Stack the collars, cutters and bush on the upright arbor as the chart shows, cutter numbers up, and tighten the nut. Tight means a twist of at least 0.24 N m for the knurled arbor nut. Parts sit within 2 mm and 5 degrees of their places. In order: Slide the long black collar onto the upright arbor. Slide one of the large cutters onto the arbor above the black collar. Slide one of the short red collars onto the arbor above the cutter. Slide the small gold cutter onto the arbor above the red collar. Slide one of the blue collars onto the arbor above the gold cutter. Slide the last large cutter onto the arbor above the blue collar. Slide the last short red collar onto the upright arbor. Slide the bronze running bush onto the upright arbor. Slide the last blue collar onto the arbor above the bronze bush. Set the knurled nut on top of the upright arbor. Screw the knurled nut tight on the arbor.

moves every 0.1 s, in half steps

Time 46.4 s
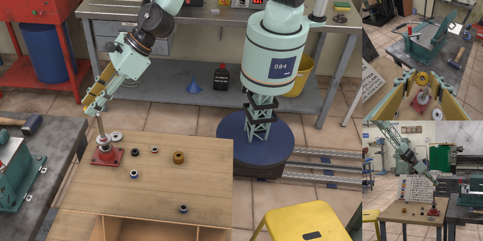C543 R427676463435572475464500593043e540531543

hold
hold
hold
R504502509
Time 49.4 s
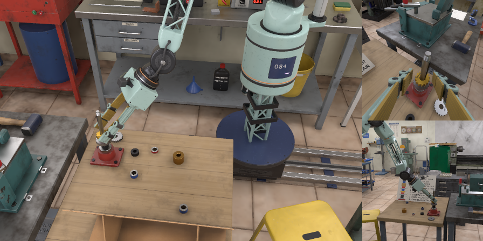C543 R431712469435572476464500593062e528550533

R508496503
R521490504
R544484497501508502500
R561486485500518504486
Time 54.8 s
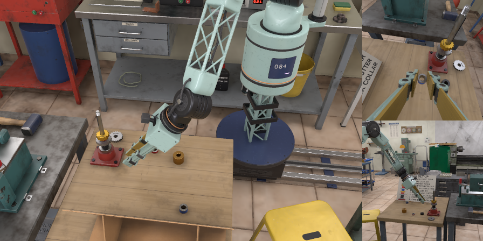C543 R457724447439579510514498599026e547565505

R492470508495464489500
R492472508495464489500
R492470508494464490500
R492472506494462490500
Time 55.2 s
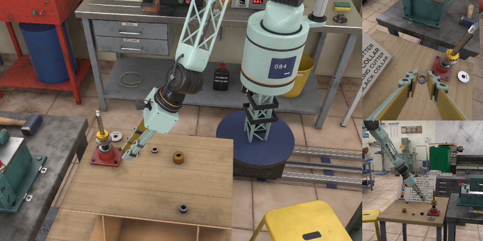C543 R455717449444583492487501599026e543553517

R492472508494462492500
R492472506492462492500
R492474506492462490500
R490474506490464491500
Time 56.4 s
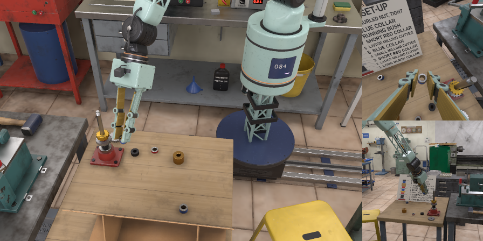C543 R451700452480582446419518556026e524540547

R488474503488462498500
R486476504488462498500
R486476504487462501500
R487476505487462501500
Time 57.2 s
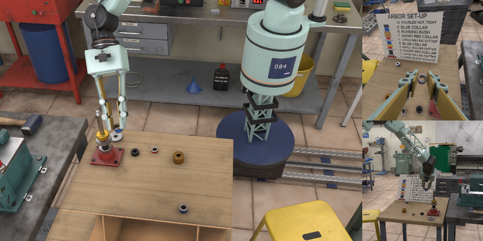C543 R446689455515574434402518499026e509548557

R484478509491462504500
R484480509491462504500
R484478509490464506500
R482480510492464508500
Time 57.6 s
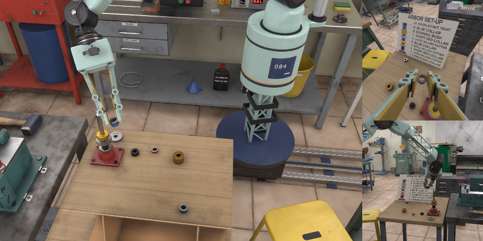C543 R444685457528572437405514474026e502556559

R481480512492464508500
R479480513494464507500
R478482516494464507500
R476482516497464508500
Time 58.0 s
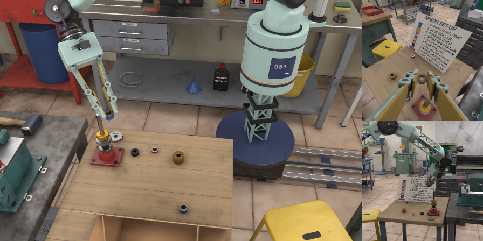C543 R439680461542572444416506445026e496565558

R476484516497466508500
R475486519499470507500
R477490518498478505500
R482492514497486503500
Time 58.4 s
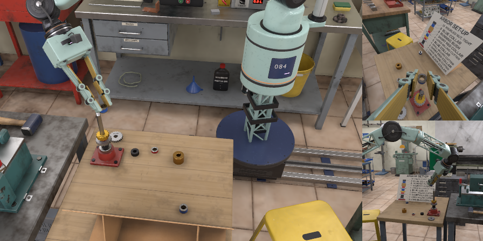C543 R434677465549574454430501428026e491574557

R488494507499492503500
R493498505
R496500502500500500500
R498500501
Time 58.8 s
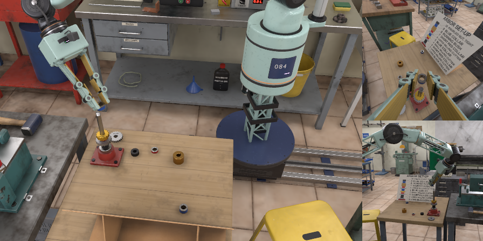C543 R432676467550575455433500426026e490576557

hold
hold
hold
R492502506
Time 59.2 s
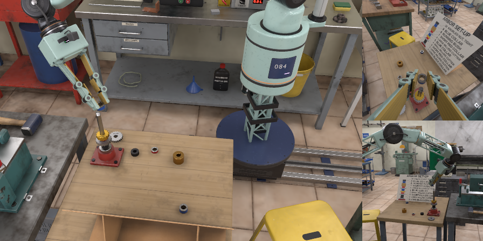C543 R432676467549574455433500426026e490576557

R483508511
R478520516
R481530512
R490532506
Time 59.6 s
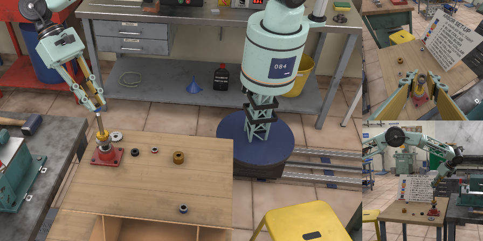C543 R428680469550574455433500426026e487581558

R497530503500502500500
R500528500
R500528500
R500530500
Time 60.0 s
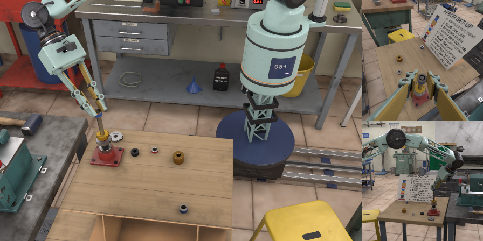C543 R428687470550574455432500426026e486584558

R500532500
R500540500
R500554500
R500564500
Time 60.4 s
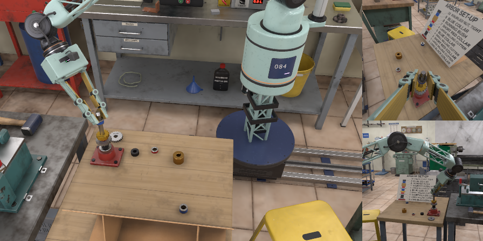C543 R428697470550574455432500426026e484588557

R500568500
R500558500
R500542500
R500522500
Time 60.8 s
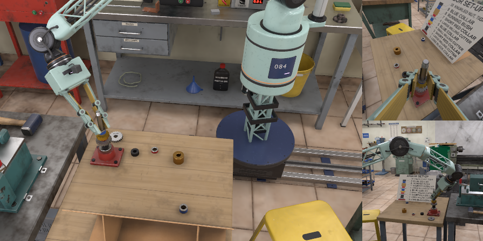C543 R428707470550574455432500426026e482595556

R500510500501500502517
hold
hold
hold
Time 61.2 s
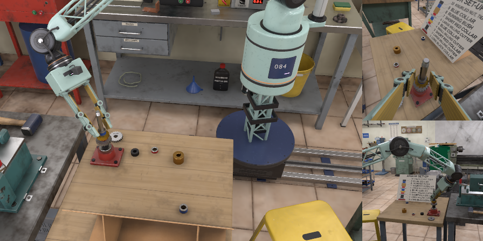C543 R428708470549574455432500426044e482595556

R500500500
hold
hold
R492494508
R484490520
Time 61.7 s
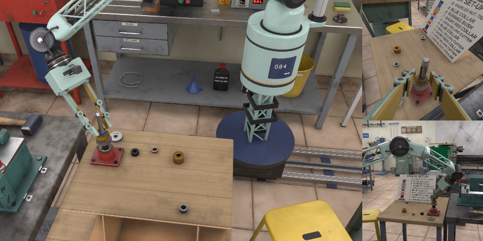C543 R427708470549575455432500426044e482595556

R475490545499504503500
R474498567499508503534
R490512584501510502500
R507532586503510501500
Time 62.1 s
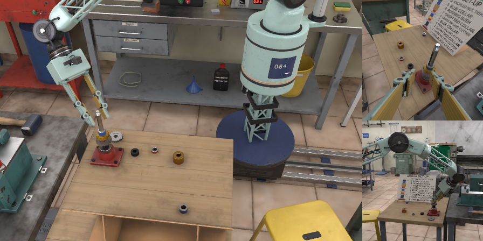C543 R424709485545575452428499431051e480589565

R524556574503506503500
R528570558505502502500
R535572531
R535560511506498500500
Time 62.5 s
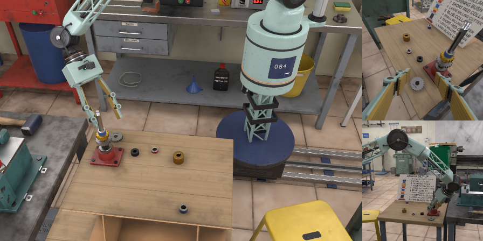C543 R430723496544575451426499433078e479585571

R527538502
R515520500
hold
R502500499
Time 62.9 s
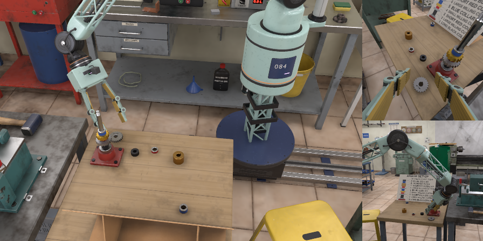C543 R433727496544576452427500432078e479586569

hold
hold
R500512500
R498524501
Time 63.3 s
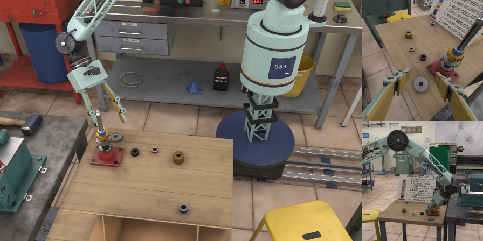C543 R433728496544576453427500432078e479587569

R498540501
R498546501
R500548500
R500542500
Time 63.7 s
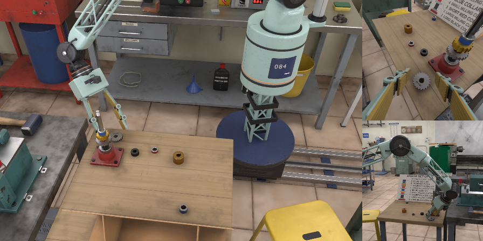C543 R433738496545576453427501432078e477594568

R500526500
R500514500
hold
hold
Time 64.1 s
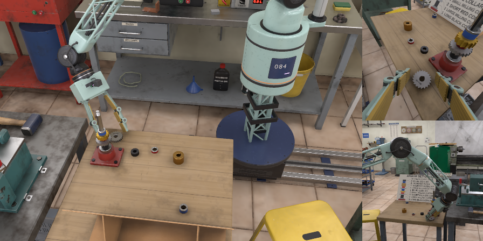C543 R433741496544576453427500432078e476596568

hold
R500500500500500500460
R500500500500500500460
R500500500500500500460
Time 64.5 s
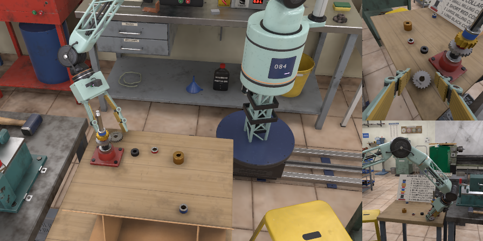C543 R433741496544576453427500432075e476596568

R500500500500500500460
R500500500500500500460
R500500500500500500490
R500500500500500500490
R500500500500500500490
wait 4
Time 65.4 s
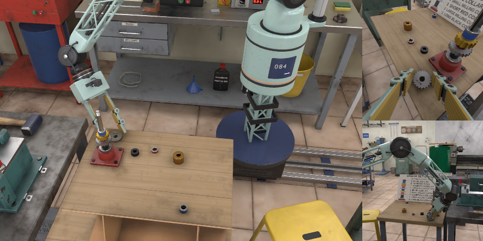C543 R433741496544576453427500432055e476596568

R500486500
R500472500500502500500
R500458500503514501500
R498456501504528500500
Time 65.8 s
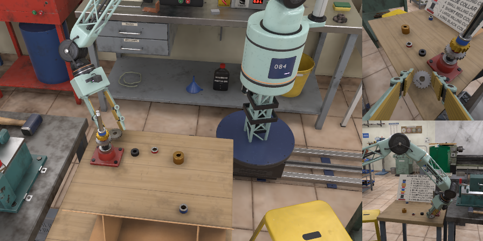C543 R433735495540577450422501438055e478591569

R498456501505536502500
R498460501507538501500
R500466500507538501500
R498466501507538501500
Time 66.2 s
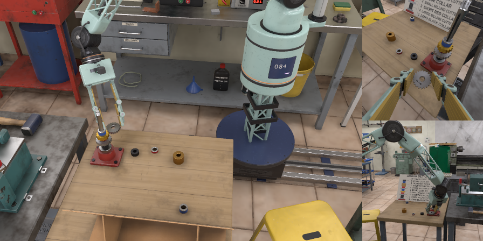C543 R432728496526579444409501460055e485574572

R498468501509538501500
R498470501509538501500
R499472498510536502500
R500472500510536502500
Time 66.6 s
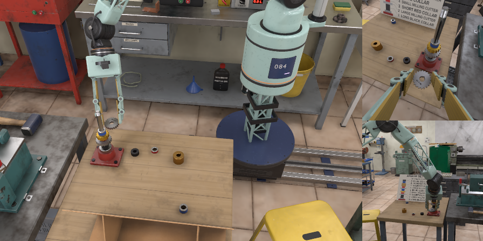C543 R432722495509582443401502487055e493560572

R498472501510538502500
R498472501510538504500
R499472498509538505500
R499474498509538505500
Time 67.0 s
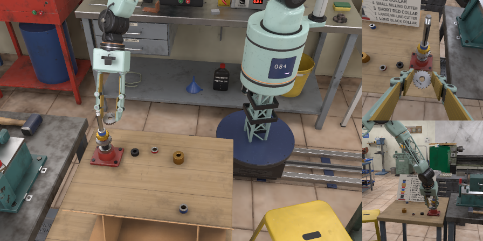C543 R431716496491585448401499516055e502549570

R500474500509538505500
R499474498511538506500
R499474498511538506500
R497476499509538507500
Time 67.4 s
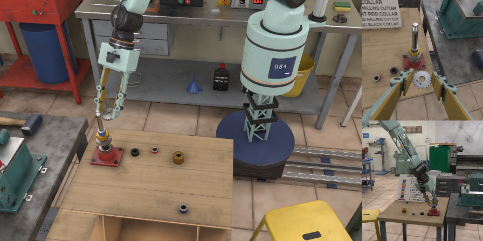C543 R431710495474587458410494543055e512540565

R499476498508538508500
R498474496506538510500
R498476496508540510500
R498476496506540510500
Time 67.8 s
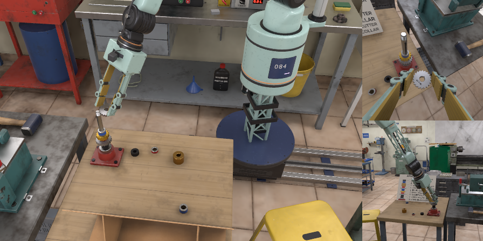C543 R431704495458586473429487569055e522536558

R502478499506538508500
R492470492505538511500
R501482497506540508500
R498476494506540510500
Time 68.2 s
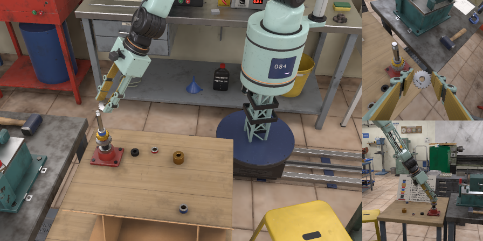C543 R430700495448585487449482584055e529534551

R498476494505540511500
R497476493503538512500
R494476492503538512500
R494476492501538513500
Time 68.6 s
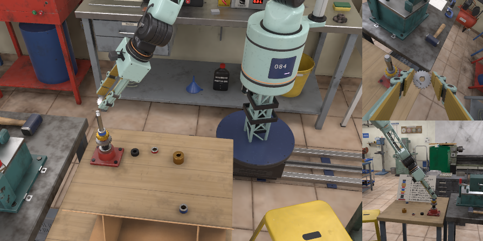C543 R430694494441580506480478596055e534536543

R496476491501538513500
R494476492501538513500
R494478490500540511500
R494480490498540512500
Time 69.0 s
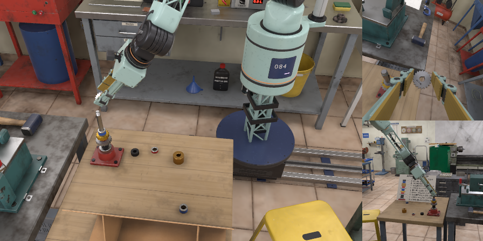C543 R429689493440576523510478597055e536540535

R495478489496538512500
R495478489496536512500
R496478486496538510500
R498478484496538510500
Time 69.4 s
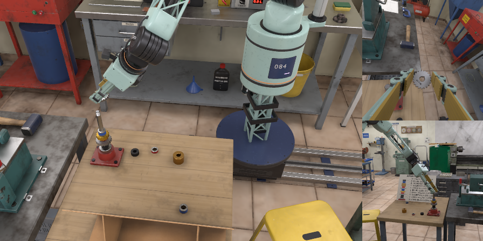C543 R429685491443574536535483592055e536546529

R499480483495538509500
R498482484495538509500
R498482479495538509500
R499484477494536507500
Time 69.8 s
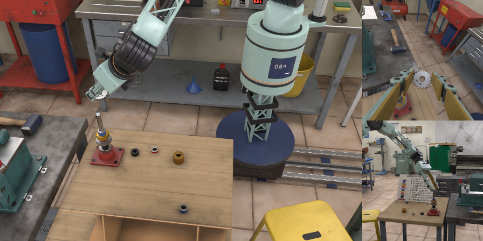C543 R429681487451573548561490578055e534554523

R503484475492536508500
R502486473492536508500
R505488470493534505500
R504490472493530503500
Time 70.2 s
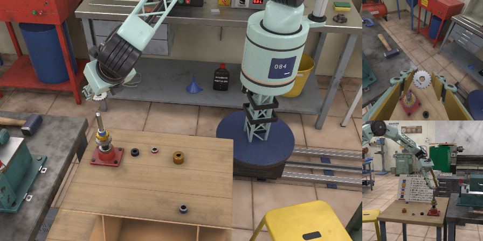C543 R430677481464575555582497557055e530564517

R502494484
R500498496499504503500
R500500500501500502500
hold
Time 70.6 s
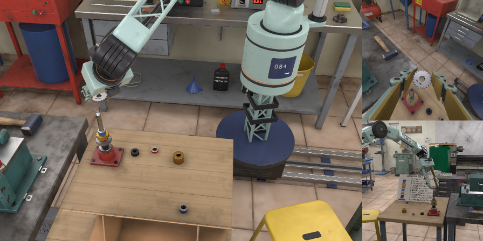C543 R430677479466575556585499553055e529568516

hold
R501498493498506501500
R502496484496510502500
R502496484498508501500
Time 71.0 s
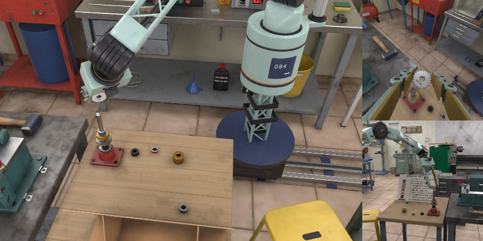C543 R430676477468576556587500549055e528570515

R502496490
R500498496500500500500
hold
hold
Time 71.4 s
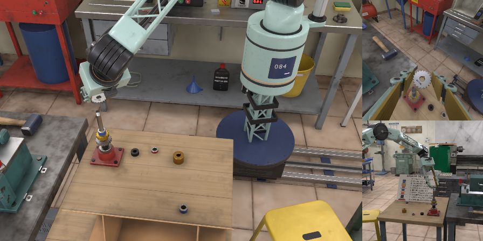C543 R431676476469576557587499549055e528571514

hold
R500502489
R499504477
R495514463
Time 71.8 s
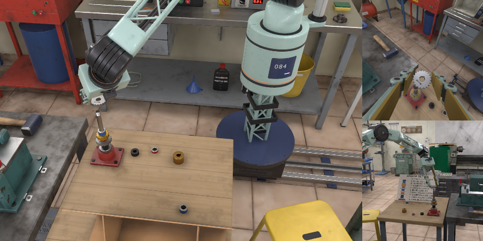C543 R430677473469577556587499549055e528574513

R495522457
R495528467
R499530487
R500530500
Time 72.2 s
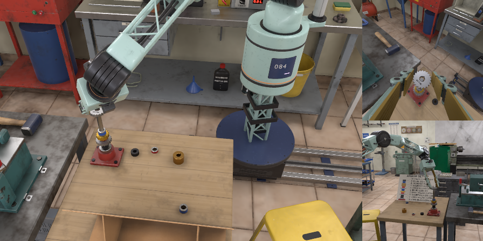C543 R430683468469576557587499548055e526584508

R500528500
R500528500
R498528501
R500534500
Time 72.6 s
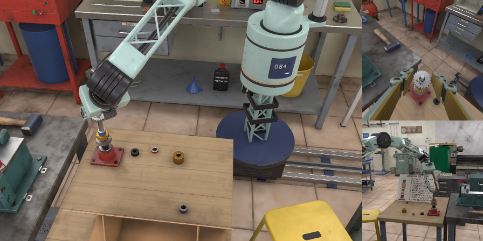C543 R430689468469576557587500549055e526586507

R500538500
R500546500
R500550500
R500546500
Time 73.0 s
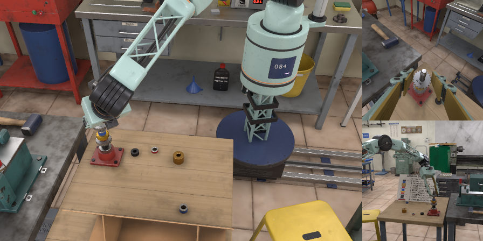C543 R430698468469576557587499549055e525591506

R500538500
R500522500
R500510500498500501518
hold
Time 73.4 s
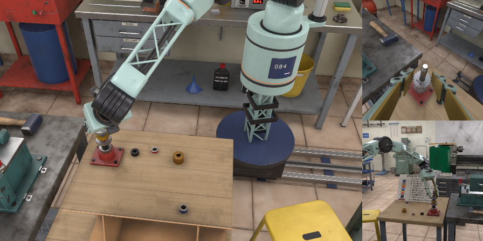C543 R430704468468576557587500549058e524594505

hold
hold
R500500500
hold
hold
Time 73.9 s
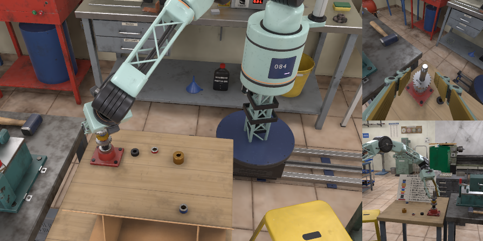C543 R430704468469576557587500549074e524593505

R505494491
R516488482500498500500
R538486471501490502500
R560490467504482505474
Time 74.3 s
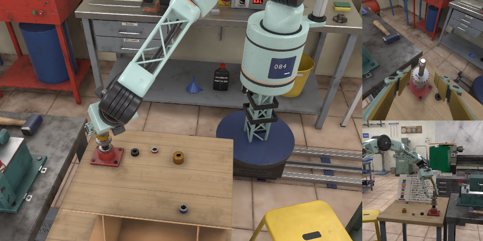C543 R435702464465576555585501553074e527591504

R578498474505476507500
R585510491506470508500
R581524512504466505500
R575540519503466501500
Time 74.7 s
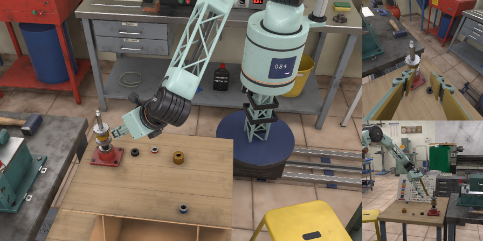C543 R450704462450571550572503569048e543575501

R568556528499468498500
R565564531497468493500
R565566536495470489500
R564566539496476484500
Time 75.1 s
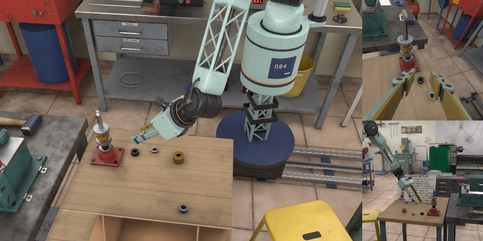C543 R466719470440573533551502586048e551564503

R557554537496484486500
R543540532499492487500
R529522523501498491500
R514508514
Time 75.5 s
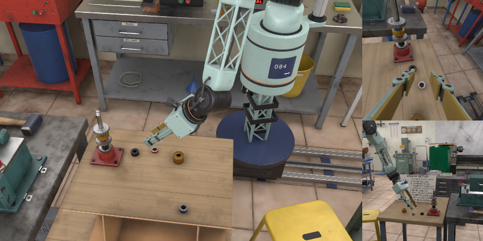C543 R474727476441576529545501590048e553561504

hold
hold
hold
hold
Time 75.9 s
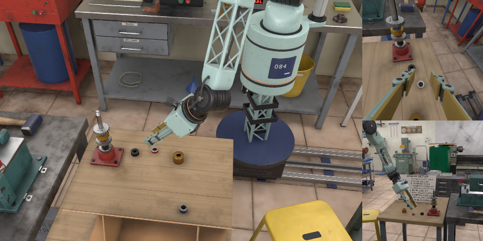C543 R475727476443576529545500589048e553561504

R500512500
R502526499
R501540497
R502548499
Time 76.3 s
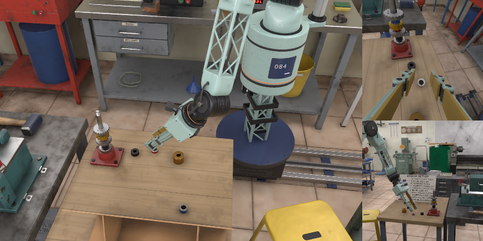C543 R475733476443577530546500589048e552564502

R502548499
R502540499
R500524500
R500512500
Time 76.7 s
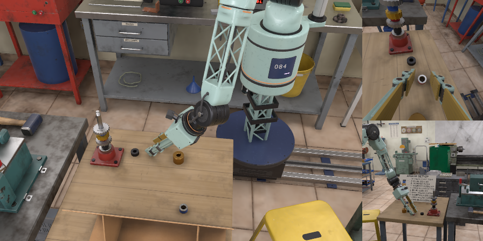C543 R475740476443576530546500589048e550571499

hold
hold
hold
R500502500500500500460
R500502500500500500460
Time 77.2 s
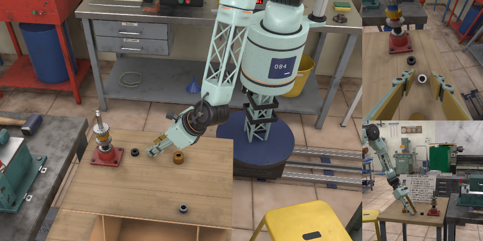C543 R475741476443576529546500589048e550571499

R500500500500500500460
R500500500500500500460
R500500500500500500465
hold
